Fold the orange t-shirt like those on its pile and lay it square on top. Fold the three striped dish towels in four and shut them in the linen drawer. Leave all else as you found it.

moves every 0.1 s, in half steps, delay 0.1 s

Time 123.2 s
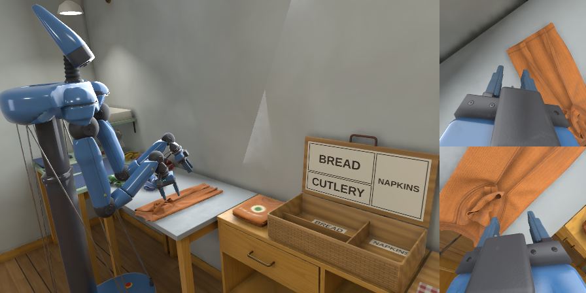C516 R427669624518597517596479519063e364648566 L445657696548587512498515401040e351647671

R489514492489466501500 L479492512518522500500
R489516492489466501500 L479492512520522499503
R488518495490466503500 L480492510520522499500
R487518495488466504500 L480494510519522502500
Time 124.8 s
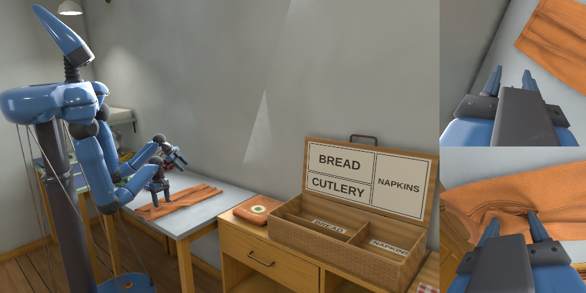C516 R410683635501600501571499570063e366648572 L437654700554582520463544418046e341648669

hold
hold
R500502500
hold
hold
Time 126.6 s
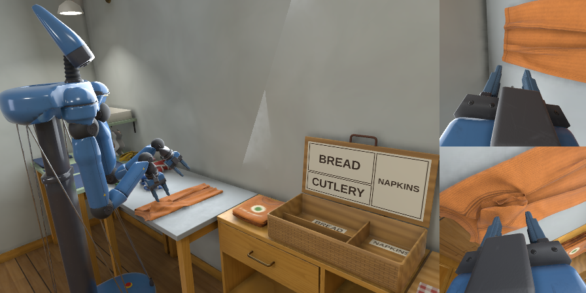C516 R415671631526596511581472551054e360649564 L440656682558580516432558455046e336649667

R542464472512526479500 L503506452510518502500
R544466471513524480497 L503504452512518501503
R536472478510520484500 L500504460509516500500
R525480483505514488500 L499502471504510500500
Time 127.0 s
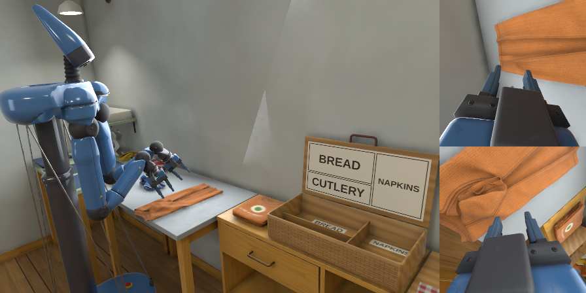C516 R425663625545588513583453530051e357649560 L441658671560579515426561472050e335649667

R513490491 L500500487
L501500497500502500500
R501498502
hold
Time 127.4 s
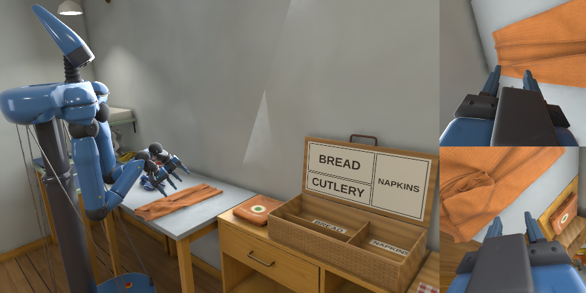C516 R427661623548587513583450526051e357649560 L441658668560579514425561476050e335649667

hold
B498498502
B493494507
B488489512
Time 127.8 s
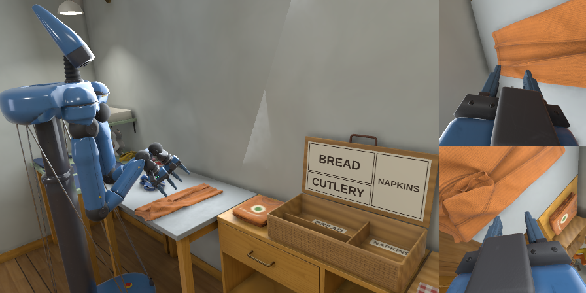C516 R427661623548587513583450526051e357649559 L440658668560579514425561475050e333649666

B483485517
B479481521
B475478525
B471475529
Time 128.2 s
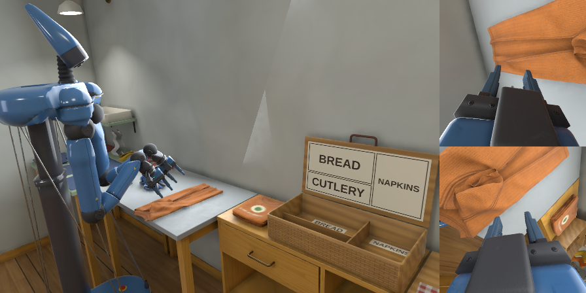C516 R420661620547587515581450531051e353649551 L430658665559579517426561471050e323649656

B468472533
B465469536
B463466538
B461464539
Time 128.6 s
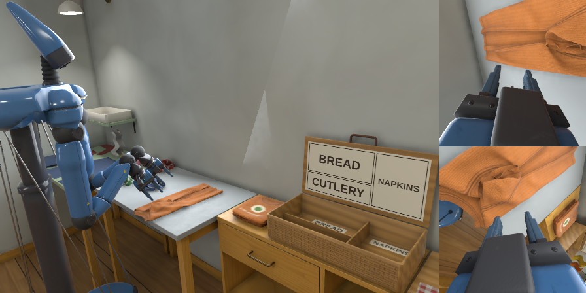C516 R407661613546587520577450539051e348649537 L413658660557579523430561463050e306649638

B460464541
B459463542
B459463542
B459463542
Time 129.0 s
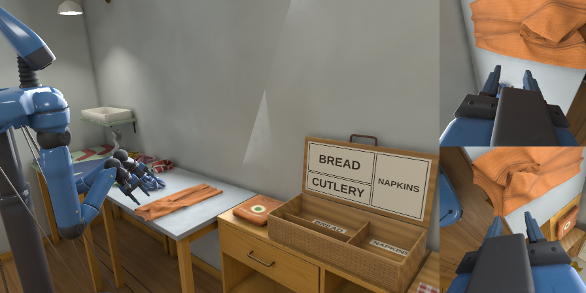C516 R394661604543587525572450548051e344649524 L395658651554579529434561456050e293649621

B460464541
B461465540
B463467538
B466469535
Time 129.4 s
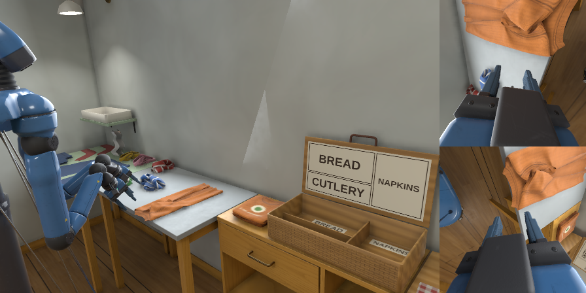C516 R381661592539587531566450557051e342649506 L375658639550579536441561448050e279649596

B469472531
B472475528
B476479525
B480483520
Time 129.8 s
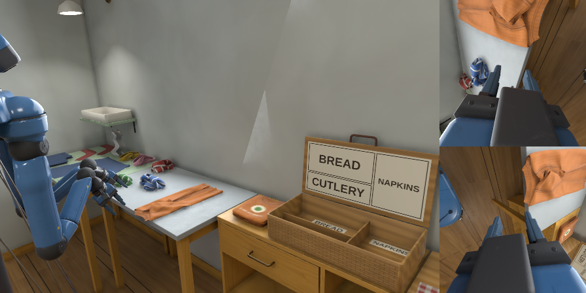C516 R372661582536587535560450563051e342649492 L362658627546579541446561442050e270649575

B485487515
B489491511
B494495506
hold
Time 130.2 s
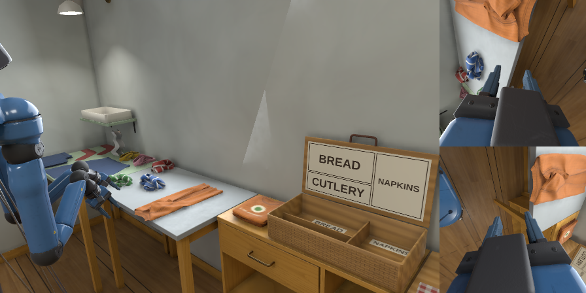C516 R367661576534587537556450566051e342649485 L355658621544579543449561440050e266649564

hold
hold
R500500500
hold
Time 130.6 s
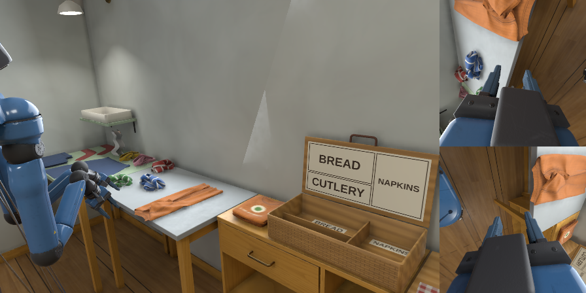C516 R367661576534587536556450566051e342649485 L355658622543579543449561439050e266649564

hold
hold
hold
R515506504504500496500 L502508490504502498500
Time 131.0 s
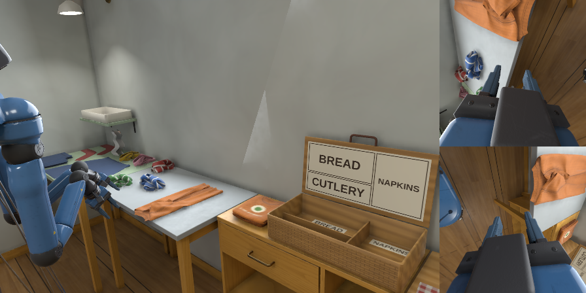C516 R367661576534587536556450566051e342649485 L355658621544579543449561439050e266649564

R530514505512500492500 L505518479508504494500
R544522507518500487500 L507528470511508490500
R552528510521498483500 L512534465514510488500
R551530513524498481500 L513538469516510488500
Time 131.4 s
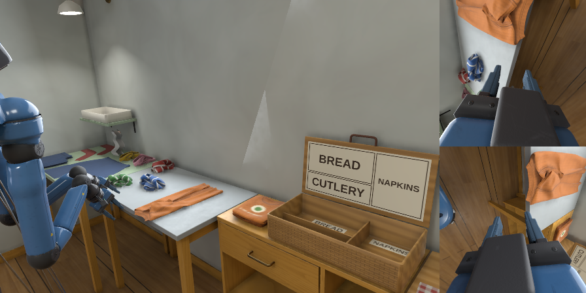C516 R373664578539581543553442562051e341648480 L356662617548575546450566444050e260648561

R548532516526500480500 L516538474517510485500
R543534519525500479500 L514540479517510485500
R534534519523498479500 L513540482516510488500
R526536521524498481500 L514538488516508483500
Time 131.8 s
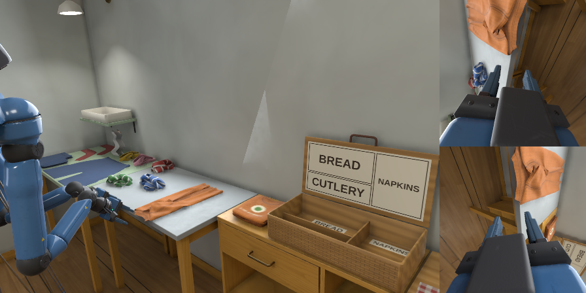C516 R385672582551564558541423548051e338647470 L360672611560561551454579459050e248647559

R520536522526496480500 L518536496518506478500
R513536522525494479500 L521538503520506477500
R510536524524494481500 L524536508518506478500
R504530521518494487500 L521528512513506482500
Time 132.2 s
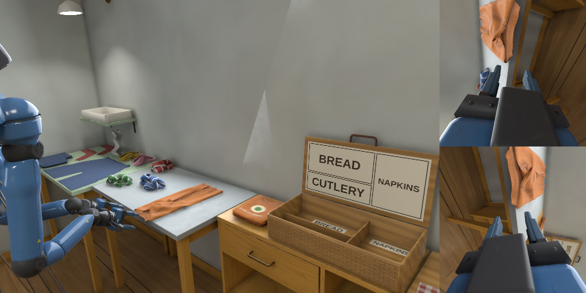C516 R389679586556546569529411536051e338646468 L363679610570546555464589472050e245646559

R498520514511496490500 L516518510510504488500
R497510508506498495500 L507508505504502494500
L500502500
hold
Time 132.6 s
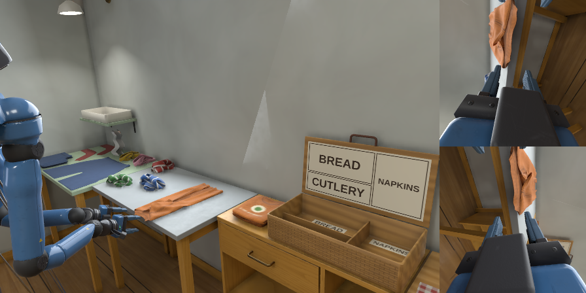C516 R389684590557534574521406527051e338647470 L367684612575534556473594479050e247647559

hold
R507502510 L511502508
R517504521 L521502516
R526502530 L530502525
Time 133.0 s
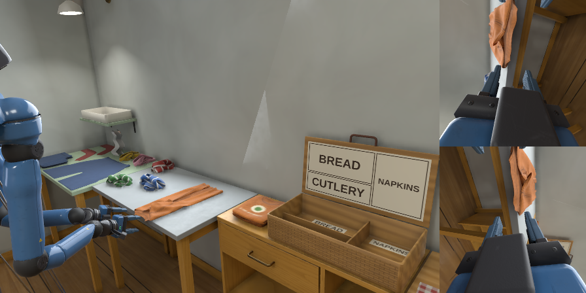C516 R390684591557534574521406527051e338647472 L368684613575534556472594479050e250647559

R531502536 L537502533
R537502538 L537502535
R535500534 L535502534
R527500527 L527500527
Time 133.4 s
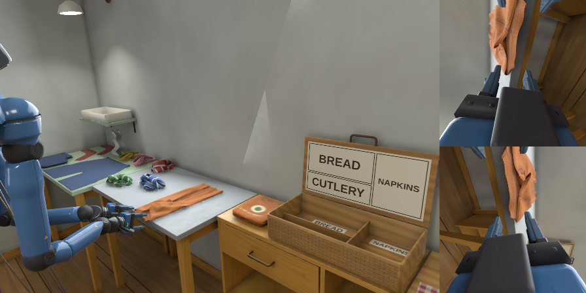C516 R398685599557534574521406527051e340648482 L376685620576534556473594479050e259648562

R518498518 L518498518
R510498506 L509498509
hold
hold
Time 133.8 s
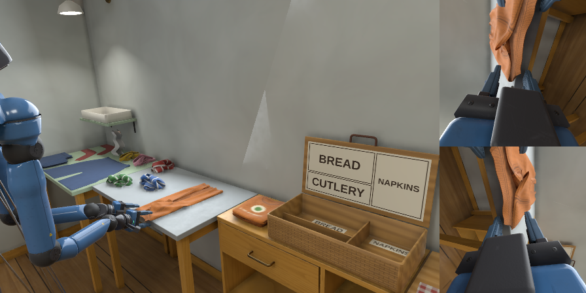C516 R401685602557534574521406527051e341649485 L380685624575535556472594479050e262649563

R498500501
hold
R500498500
R500494500 L500494500
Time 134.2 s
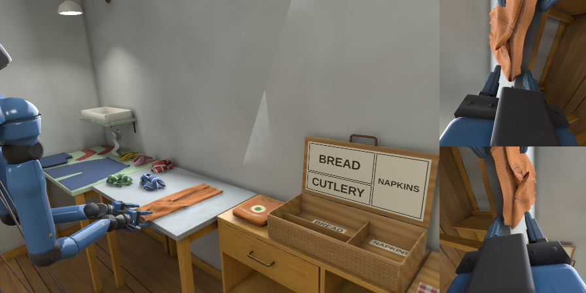C516 R401685602557534574521406527051e341649485 L380685624575535556472594479050e262649563

R500490500 L500490500
R500484500 L499484498
R500480500 L499480498
R500480500 L501480502
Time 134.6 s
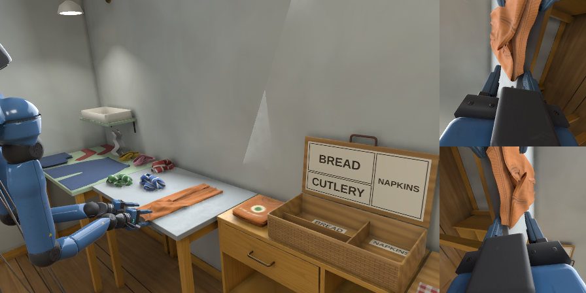C516 R401683602557534574521406527051e341649484 L380683624575535556473594479050e262649563

R501482502 L504482503
R507486505 L507486505
R512488512 L510488511
R513494513 L513494513
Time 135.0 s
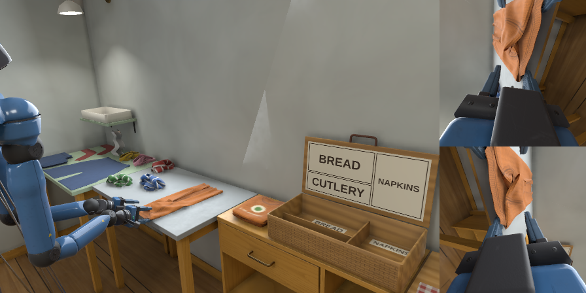C516 R402679603557534574521406527051e341649485 L381679625575535556472594479050e263649563

R513498513 L513498513
R512500510 L510500511
R508500507 L508500507
hold
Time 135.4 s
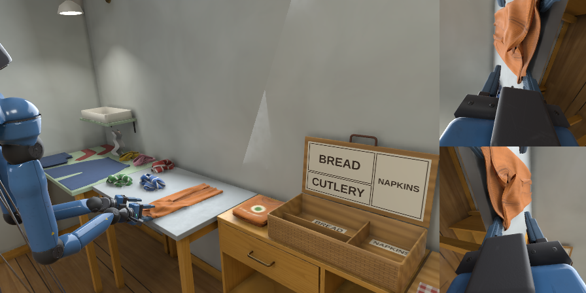C516 R405678606557534574521406527051e342649488 L383678628575535556472594479050e266649564

hold
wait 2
R500500500500500500490 L500500500500500500490
hold
hold
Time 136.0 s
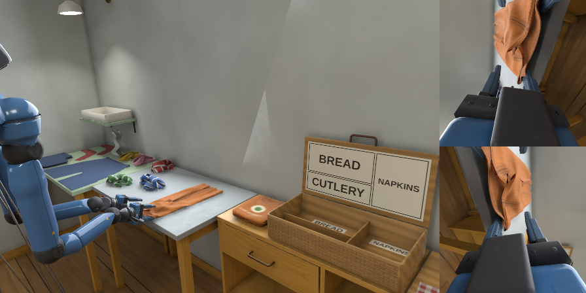C516 R405678606557534574521406527051e342649488 L384678628575535556472594479050e266649564

R500498500
hold
hold
R500500500500500500490 L500498500502500499490
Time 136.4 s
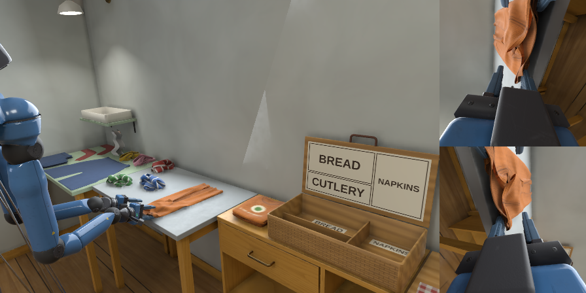C516 R405678606557534574521406527041e342649488 L384678628575535556472594479040e266649564

hold
R500500500500500500490 L500502500500500500490
R499502498 L499504498
R499506498500500500490 L497504499500500500490
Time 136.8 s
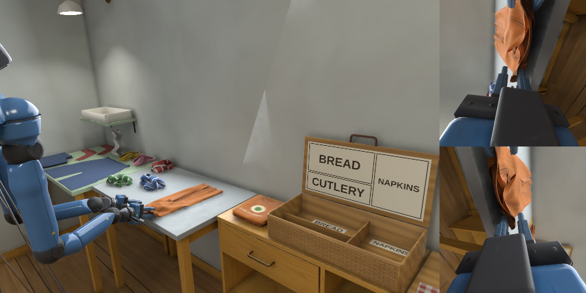C516 R405678606557534574521406527021e342649488 L384678628575534556473594480020e266649564

R497508499 L497506499
R497506499500500500495 L499508498500500500495
R499506498500500500495 L499508498500500500495
R499508498 L499506498
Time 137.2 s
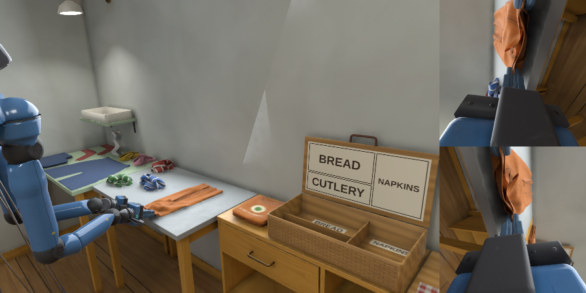C516 R405680606557534574521406527004e342649488 L383680627575534556473594480003e266649564

R499508498 L499506498
R497506499 L499506498
R499506498 L497506499
R499506498 L497506499
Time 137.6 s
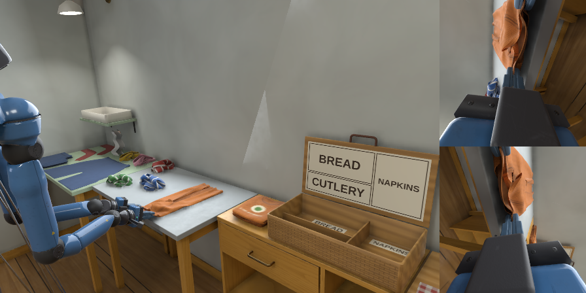C516 R404681605557534574521406527004e342649488 L383681627575534556473594480003e266649564

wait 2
L500500500
hold
R499498498 L499498498
R491492491 L491492491
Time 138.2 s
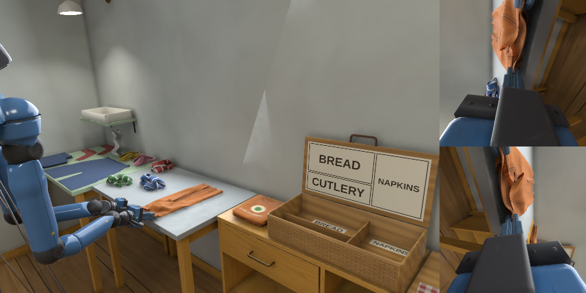C516 R404682605557534574521406527004e342649488 L383682627575534556473594480003e266649564

R480482483 L482482482
R474468475 L474470475
R469462469 L469460469
R467456470 L467456470
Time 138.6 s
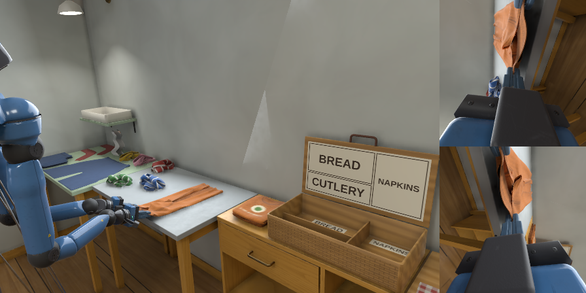C516 R399676600557535574521406527004e340648481 L377676622575534556473594480003e258648561

R470452470498500501500 L470454470499500503500
R473450473 L473450473
R477450476498500501500 L475448477498500501500
R477448476498500501500 L476450478498500501500
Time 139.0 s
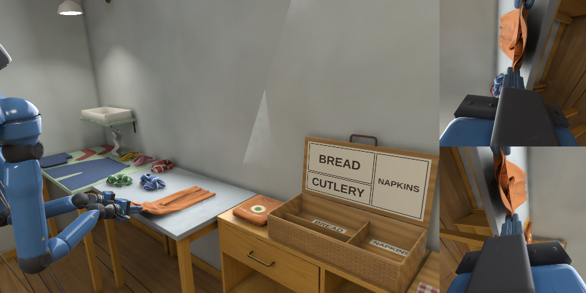C516 R393666594557536574522407528004e338648475 L372666616575536556471593479003e252647560

R478446478499500503500 L476448478499500503500
R478448478497500504500 L476446478497500504500
R479446479496500502500 L479446479497500504500
R479446479496502502500 L480446478497500504500
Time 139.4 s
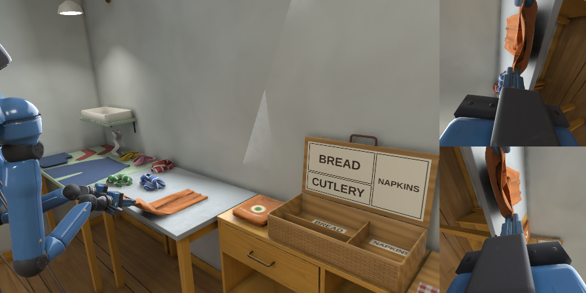C516 R388653588556538573523408531004e338646469 L366653610574539555469592477003e246646559

R479446481496502504500 L479444481497498504500
R480446483496502504500 L480444483496498504500
R482446482495502503500 L483448484496498504500
R487456487496500502500 L488458486497498504500
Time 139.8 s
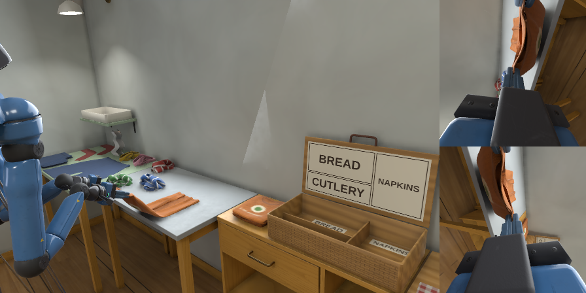C516 R383642585556542571526409533004e339647469 L362642607572542555467591474003e246646560

R492470493499500503500 L491470491499500503500
R496486497 L496484496
R499496498
hold
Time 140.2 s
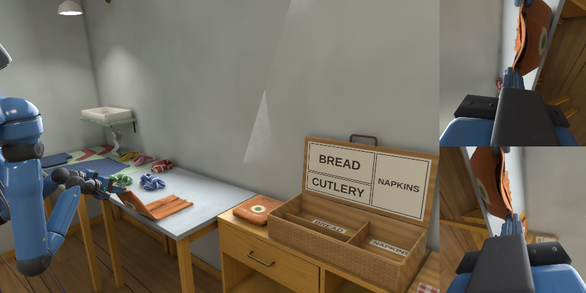C516 R382637583556544571527410534004e340647470 L360637605572544554465590473003e247647561

hold
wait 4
R500490500503500496500 L500490500503500496500
R500480500506500495500 L500480500505500493500
R500470500511500490500 L500470500508500489500
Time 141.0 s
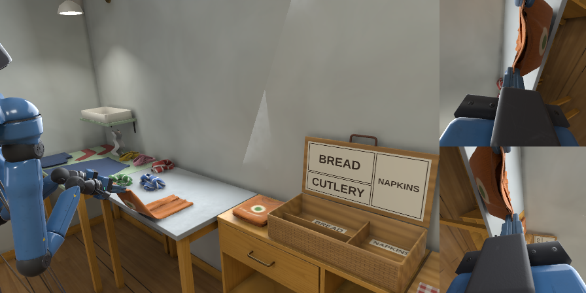C516 R382635583557541572526409532004e340647470 L360635605573541555468591475003e247647561

R502462499514500488500 L502464499511500486500
R502460499516500488500 L502462499513498485500
R503464501514500488500 L503462501513500485500
R503470501511500490500 L503470501509500487500
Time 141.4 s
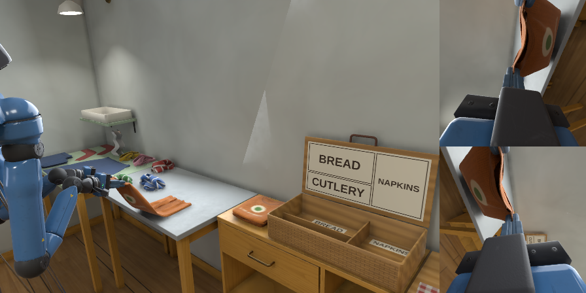C516 R382628583559529575518404523004e340646468 L361628605576529558477596482003e245646561

R502478499508500494500 L500480500504500491500
R500490500505500497500 L502490499503500496500
R500496500 L500496500
hold
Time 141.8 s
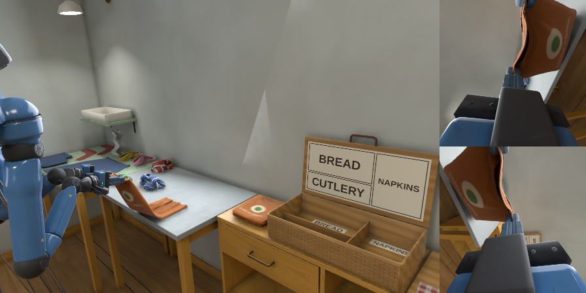C516 R383624583560523576514403518004e340646467 L361624605577523559482597486003e245646561

hold
hold
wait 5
R500502500 L500500500
R505508502495502503500 L504506504496500504500
